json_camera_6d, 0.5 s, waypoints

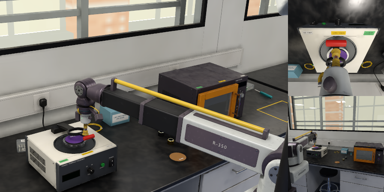R -228 149 1632, -5 93 37, -59 27 -76, 40. Camera 954, 6 -93 -37
{"arm": {"position": [-0.228, 0.149, 1.632], "rotation": [0.805, 0.259, -0.534, -0.591, 0.269, -0.760], "gripper": 0.040}}

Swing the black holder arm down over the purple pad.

{"arm": {"position": [-0.227, 0.186, 1.643], "rotation": [0.805, 0.258, -0.534, -0.591, 0.269, -0.761], "gripper": 0.040}}
